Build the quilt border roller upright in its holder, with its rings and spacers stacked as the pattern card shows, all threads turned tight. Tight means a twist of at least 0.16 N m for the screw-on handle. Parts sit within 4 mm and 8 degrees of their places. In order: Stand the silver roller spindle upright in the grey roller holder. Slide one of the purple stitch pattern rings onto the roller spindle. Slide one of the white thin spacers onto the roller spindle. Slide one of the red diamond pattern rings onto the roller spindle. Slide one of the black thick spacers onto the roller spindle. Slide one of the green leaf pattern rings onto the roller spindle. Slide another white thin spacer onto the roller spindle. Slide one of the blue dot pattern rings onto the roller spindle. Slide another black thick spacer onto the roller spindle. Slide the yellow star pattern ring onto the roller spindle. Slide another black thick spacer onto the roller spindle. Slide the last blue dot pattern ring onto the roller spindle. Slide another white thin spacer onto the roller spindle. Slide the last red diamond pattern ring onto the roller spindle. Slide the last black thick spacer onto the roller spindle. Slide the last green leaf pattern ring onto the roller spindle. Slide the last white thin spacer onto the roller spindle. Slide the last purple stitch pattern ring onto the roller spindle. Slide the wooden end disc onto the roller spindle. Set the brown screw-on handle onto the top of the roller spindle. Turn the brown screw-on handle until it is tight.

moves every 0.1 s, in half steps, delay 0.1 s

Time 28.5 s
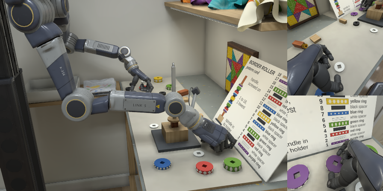C521 R557634467525588539584500446032t516514611i516579610m506544570r490540562l479539556e443586458 L489626577486588455405500530027t516482606i516424608m507456574r490460566l478461559e397565622

R498498498m500500497r500500497l500500498
R494480494500498500500m500500497r500500497l500500498
R489456488500494498500
R479436477502484494500m500500497r500501498l500501498
R468424467502476492500
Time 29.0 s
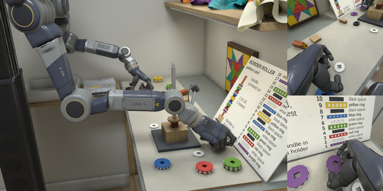C521 R555628465525588540586499449031t515515611i516577610m506544566r490540558l479540553e440587456 L489626577486588455405500530027t516482606i516424608m507456574r490460566l478461559e397565622

R462416468501472488500
R459414476501470484500m500501498r500501499l500501499
R457412486499468484500
R456412496497468486500
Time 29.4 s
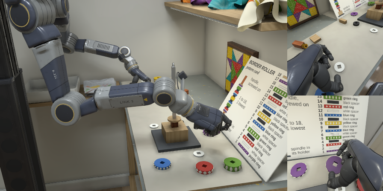C521 R547610459525586545594490468031t515515611i516577610m506545563r490541557l478541552e434588454 L489626577486588455405500530027t516482606i516424608m507456574r490460566l478461559e397565622

R454410504498470490500r499501499
R455410512498470496500
R457410518496468504500e529488473
R459412524496468510500e546480464
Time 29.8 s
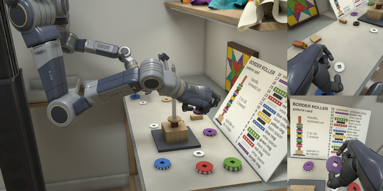C521 R539594461521585548598484487031t515515611i516577610m506545563r490542556l478541551e434588453 L489626577486588455405500530027t516482606i516424608m507456574r490460566l478461559e397565622

R459414528497470516500
R459414532495470518500
R462416534497470516500
R463422532499472512500
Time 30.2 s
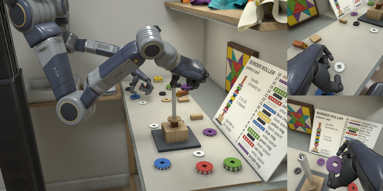C521 R528573467499588547599494512031t515515611i516577610m506545563r490542556l478541551e448581444 L489626577486588455405500530027t516482606i516424608m507456574r490460566l478461559e397565622

R469436525498478508500
R477454519500484506500
R488474511
hold
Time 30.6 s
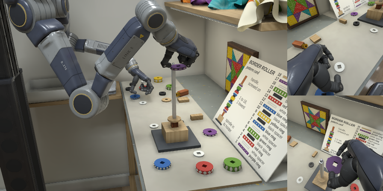C521 R522561473488588545596500527031t515515611i516577610m506545563r490542556l478541551e456576442 L489626577486588455405500530027t516482606i516424608m507456574r490460566l478461559e397565622

R498498500
hold
R496500502 L500500498
R495496512 L501512488
R493492526500498500500 L505524480
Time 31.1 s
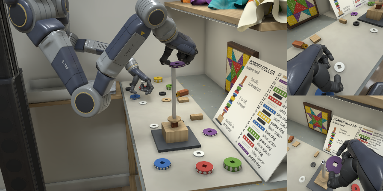C521 R522561473487588546596500527031t515515611i516577610m506545563r490542556l478541551e456576442 L489626577486588455405500530027t516482606i516424608m507456574r490460566l478461559e398566622

R492494534 L507530476
R490498537 L507532478
R491502528 L503530484
R495506516 L500526492
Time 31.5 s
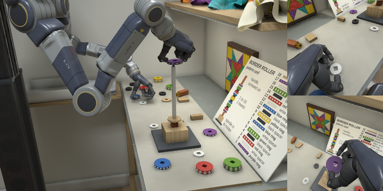C521 R521560481487588545596500528031t515515611i516577610m506545563r490542556l478541551e456577445 L491633572485588455405500531027t516482606i516424608m507456574r490460566l478461559e400569619

R496514506 L498514496502500500500
R496518500
R498518498 L498500500i500499500
R500520498
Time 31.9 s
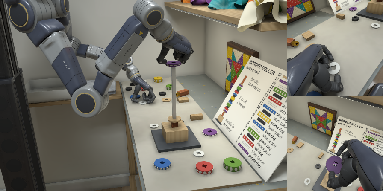C521 R520563482487588545596500528031t515515611i516577610m506545563r490542556l478541551e454579446 L491636571486588455405500530027t516482606i516425608m507456574r490460566l478461559e401570618

R498534498
R498552498
R498572500
R498586500
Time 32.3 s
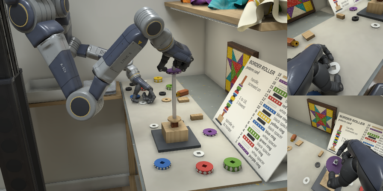C521 R520570482487588545596500528031t515515611i516577610m506545563r490542556l478541551e449582447 L491636571485588455405500530027t516482606i516424607m507456574r490460566l478461559e401570618

R498594500
R498596500 Lt501500500
R498594498
R498590498
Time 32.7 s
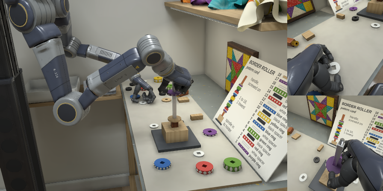C521 R520591482486588545596500528031t515515611i516577610m506545563r490542556l478541551e437587452 L491636571485588456405500530027t516482606i516424607m507456574r490460566l478461559e401570618

R498582500
R498568500 Lt499500500
R498546500
R498526498
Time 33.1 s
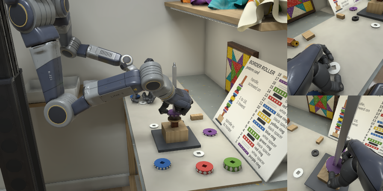C521 R520610482486588546596500528031t515515611i516577610m506545563r490542556l478541551e429589455 L491636571486588456405500530027t516482606i516424607m507456574r490460566l478461559e401570618

hold
R498504500
hold
hold
Li499499500
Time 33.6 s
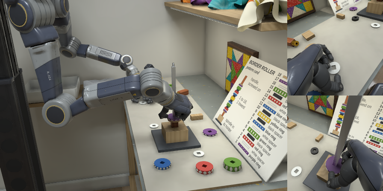C521 R520612482487588545596500528031t516515610i516577610m506545563r490542556l478541551e429589456 L491636571486588455405500530027t516482606i516424607m507456574r490460566l478461559e401570618

Rt499504499i500497499r500501500 Lt501496500i500504500
Rt500501500i500499500
Rt500499501i500501501r500499500 Lt501496500i501505500
Rt500498504i500502504r500499500 Li500505500
Rt499498506i500503506 Lt500498500i501505500
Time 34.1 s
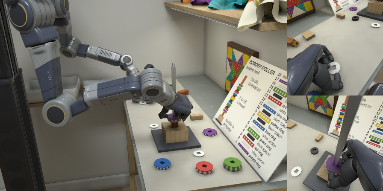C521 R520612482487588545596500528033t517514611i516578611m506545563r490542556l478541551e429589456 L491636571485588456405500530020t517478606i517429607m507456574r490460566l478461559e401570618

R498500500i500503505 Li501505500
Lt499501500i500501500
Rt500500502 Lt500498499i500503499m500500498r500500498l501500499
Rt500499501 Lt500497499m500500497r500500497l501500497
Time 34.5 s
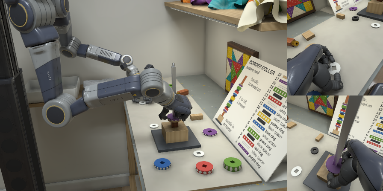C521 R520612482487588545596500528037t516511616i516581616m506545563r490541556l478541551e429589456 L491636571485588456405500530019t517478606i517432608m507456573r490460566l479461559e401570618

Lt500496499i500504499m500500497
R500496496 L500500500t500496499i501505499m500500497r500500497l501500497
R503492484t500500499m500499502r500500501l500499501 Lt500498499i501504499m500500497r500500497
R508490466i500502500m500499505r500499502l500499504 Lm500500497l500499498
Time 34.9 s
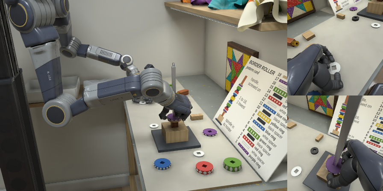C521 R521611481487588545596500528038t516511617i516581616m506545563r490541557l478541551e429589455 L491636572486588455405500530019t517477607i517431608m507456569r490460562l479461556e401570618

R512490447500504500500t500499499m500500506r500501504l500499503 Lr500499498
R515492435500512500500i499502500m500500506r500500504 L498498496t499498499
R513500439500522500500t499499499m500499505l500500502 L500478490500498498500m500500499l500499499e500490510
R508510452500532500500m500499505r500500502 L503456480500496498500r500499499
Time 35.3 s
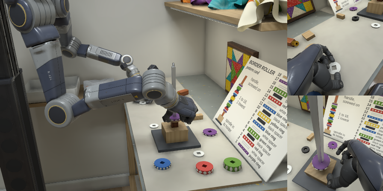C521 R524610469491588546598500519039t516510616i515583616m506544571r490541561l478540555e431589453 L491634571486588455405500530019t517477607i517431608m507456567r490459560l479460554e401569619

R504514460500536500500r500500502 L512438459500490496500
R504514460500536500500i500501500r500500502l501500502 L517432437500486494500
R506514458500536498500r500500502 L520430423502484490500m500500501r500500501l500500501
R506514460498536500500r500500502 L520430419501484488500
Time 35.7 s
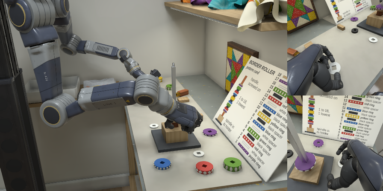C521 R526613460504588547600500492039t515510615i515584616m506543574r490541563l478540557e426590456 L495620559494589455402504521019t517477607i517431608m507456567r490458559l479459554e402568620

R504514462498536500500l500500501 L520430417499484486500
R506514462500536500500r500499501 L522432419499484486500
R504514462500536500500r500499501l500499501 L522432419499484488500
R506514462500536500500r500499501 L524432421500484490500
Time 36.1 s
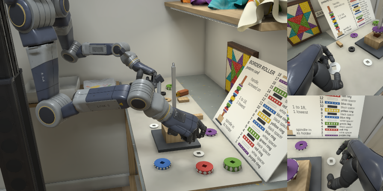C521 R528616452515588545595501468039t515510615i515584616m506543574r490541565l478540558e423590458 L500607543506589455401513511019t517477607i517431608m507456568r490458560l478459555e404575612

R506514462500536498500 L524436421498484494500
R506514462498536498500l501500501 L520440423498484498500e561524441
R504514466498534500500 L521444429498484500500t500497498i500505498m500500499r500500499l500500499e583502468
R505512470500530500500 L521444431498486502500t500498499e599486479
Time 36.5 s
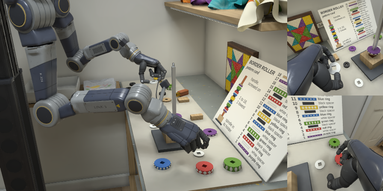C521 R530620443527588538581500442039t515510615i515584616m506543574r490540566l479539559e420590460 L506592524515588455401515498019t517477607i517431608m507456567r490458560l478459554e418583596

R505512468500530500500 L521442429496486506500r499500498e615470477
R504512466500532500500 L522438423496486510500t500497498m500500498l501500499e627456468
R505510470500530500500 L524434417497486512500t500496498i501506498r500499498l500499498e628444452
R505508476498524500500 L524432415497484512500i501507498m500499498r500499498e619438436
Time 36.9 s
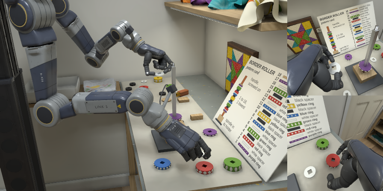C521 R532623436535588531566500425039t515510615i515584616m506543574r490540566l479539560e421590460 L512579508513588455401508487019t518477607i517431608m507456565r490458558l478459553e445574589

R501504486498514500500 L524434417496484510500m500499498r500499498e601436427
R498500494500506500500 L522434419496486508500t499495498i501507497l500500499e584434422
R498498500 L517442431498488506500
L512456447500490502500
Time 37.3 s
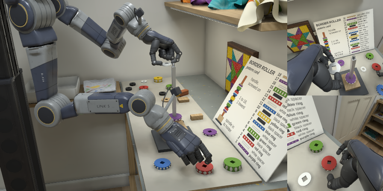C521 R532623433537588528561500420039t515510615i515584616m506543574r490540566l479539560e421591460 L517565491512588455403501476019t517477607i517431608m507455563r490457556l478458551e463560572

L507472468500494500500
L501486488t500497499i501505498
Lt500499499i501504499m500501501r500500501l501500501
Lm500501502r500501502l501501502
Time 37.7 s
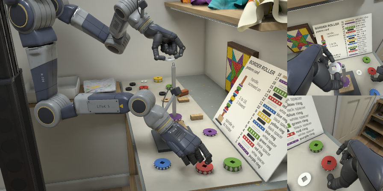C521 R532623433537588529561500420039t515510615i515584616m506543574r490540566l479539560e421591460 L518562486513589455404500473019t517477607i517431608m507455564r490457556l478458551e466557567

Lm500501503r500501503
Li500504498l501501502
L498500502
L498500504
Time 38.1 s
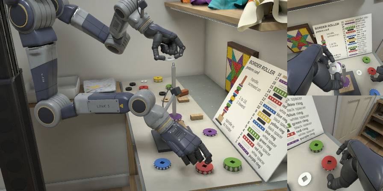C521 R532623433537588529561500421039t515510615i515584616m506543574r490540566l479539560e421591460 L518562487513588455404500473019t518477607i517431608m507456566r490458559l479460554e466557567

hold
hold
hold
R508512502 L502496492498500500500
R518524501 L505494482498502500500
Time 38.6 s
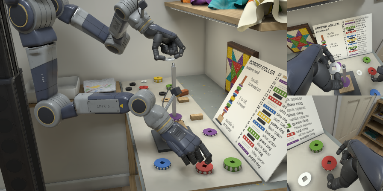C521 R533624433537588529561500421039t515510615i515584616m506543574r490540566l479539560e422590459 L518562487513588455404500473019t518477607i517431608m507456567r490458560l479460554e466557567

R522530501 L507496474498504498500
R520532501 L509500474498504498500
R514528501 L505502480
R506522502 L502506490
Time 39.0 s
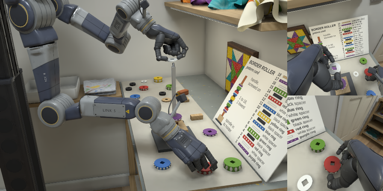C521 R537630433537588529561500421039t515510615i515584616m506543574r490540566l479539560e425590458 L520562482512588454403500475019t518477607i517431608m507456567r490458560l479460554e467556564

R500514502 L500512498
L496518502
L496518502
L498520500
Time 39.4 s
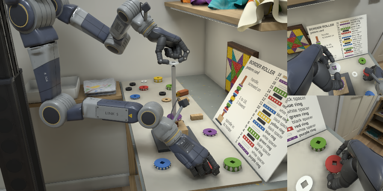C521 R538633433537588529561500421039t515510615i515584616m506543574r490540566l479539560e426590458 L521565480512588453403500475019t518477607i517431608m507456567r490458560l479460554e466557564

Rt500499501 L500532502e490512510
L498550502e485520515
Ri500500501 L498568502e477530515
L498584502e473538513
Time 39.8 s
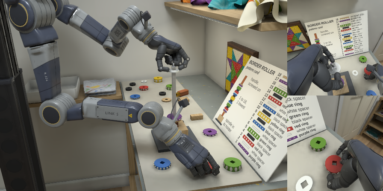C521 R538633433537588529561500421040t515510615i515584616m506543574r490540566l479539560e426590458 L521572480512588453403501475019t518477607i517431608m507456567r490458560l479460554e464560565

Rt499499500 L498590502e470538511
L498590502e468534509
L498590502e470530507
Ri500500499 L498588502e472526505
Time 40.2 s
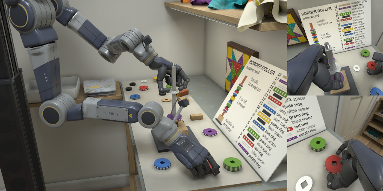C521 R538633433537588528561500420040t515509615i515584617m506543574r490540566l479539560e426590458 L521594480512588453403500475019t518477607i517431608m507456567r490458560l479460554e456569568

L498578502t499498499m500500501e476522503
L496562500e482516501
L496542500e488510501
Ri500500501 L498524502
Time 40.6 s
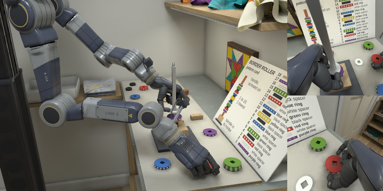C521 R538633433537588529561500421039t515509615i515584616m506543574r490540566l479539560e426590458 L521608480512588453403500475019t517477607i517431608m507456567r490458560l479460554e453572568

L500510502r500500501
hold
L498502502500500500500
Lt499497498i501505498m500500499r500500499
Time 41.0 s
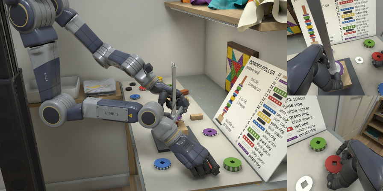C521 R538633433537588528561500420040t515509615i515584617m506543574r490540566l479539560e426590458 L521611480513587453403501476019t517477607i517431608m507456567r490458560l479460554e452573568

Rt499502497i500496494 Lt499498499i500504499
Rt500505493i500495493 L498500502t500499500i500501500
Rt501505493i501496493 Lt500501500i500499500m500500501r500500501
Rt501504496i501498498 Lt500503500i500498500m500500501
R498496500t500501503i500498501 Lt499504500i499496500
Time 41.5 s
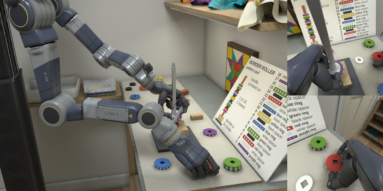C521 R538634433537588529561500421033t516514609i516580609m506543574r490540566l479539560e426590458 L521612480512588453403501476020t517478607i517430608m507456567r490458560l479460554e452573568

Rt499503503i500494501m500500497r500500498l500500498 Lt499505500i499495500
Rt499505502i500493500r500500497 Lt498505500i499494500m500500503r500500502l500500502
Rt500506499i501494498m500500497r500500497l501500497 Lt498504500m500500505r500502503
Rt501507499m500500497r500500497 Lm500500505r500502503
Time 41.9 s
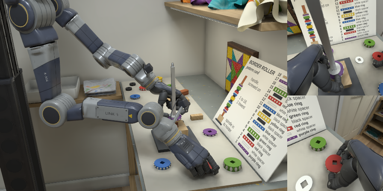C521 R538634433537588529561500421033t515513612i515578611m506543571r490540563l479539557e426590458 L521611480512588453403501476029t516484607i516424608m507456570r490459562l479460556e452573568

Rm500500497r500500497l501500498 Lr500501503l500500502
Rm500500497r500500497l500500498 Lm500500502
Rm500500497r500500497l500500498 L498498502l500500502
L496498504r500500501
Rt500506499m500500497r500501497l500501498 L495494516
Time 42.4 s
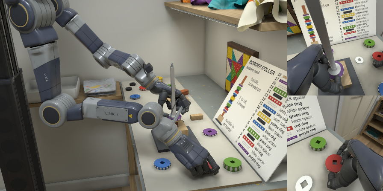C521 R538634433537588529561500421033t515514612i515579610m506544567r490540559l479539554e426590458 L521611480512588453403501476030t515485607i516423608m507456574r490460565l478460558e452573568

R498494502 L490490535t501499500l500501501
R496476506500498500500 L487490555500498500500
R492454510500494500500m500501498r499501499l500501498 L487496567500492500500t501498500
R485434523500486498500 L495514566500480500500e467518526
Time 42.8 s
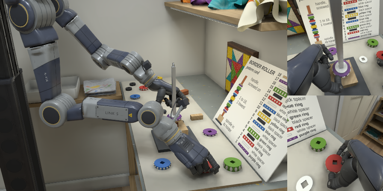C521 R538632434537588529561500421033t515514611i515579610m506544564r490541557l479540553e425590458 L519610487513588453403500475030t516484607i516423608m507456574r490460566l478461559e448576573

R480420535500478496500 L505530558500470500500e474514509
R478414541500472494500r500502499 L509538556500464500500e478514499
R476414543502470492500 L511540556502464502500
R474414545502472492500 L510538554502466502500
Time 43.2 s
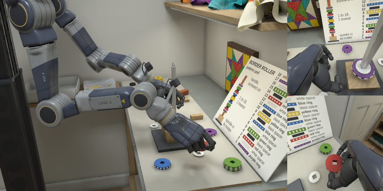C521 R534613442535587535574497433033t515514611i515579610m506545563r490542556l478541551e422590459 L521617502523588458412500453028t516483607i516423608m507456574r490460566l478461559e440580576

R474412545500472492500 L508536550500468500500
R474412547498472494500 L506528540500472500500
R474412547498472498500 L503520530502480500500
R476412547500470502500e539494472 L501510516502490500500
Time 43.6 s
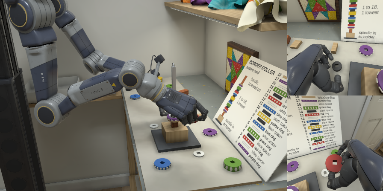C521 R528595452531586541586493449033t515514611i515579610m506545563r490543556l478541551e423590459 L523624512531588464424500435028t516483607i516423608m507456574r490460566l478461559e438582575

R478414547498470506500
R478414547498472508500
R478412551498472508500
R478414549498472508500
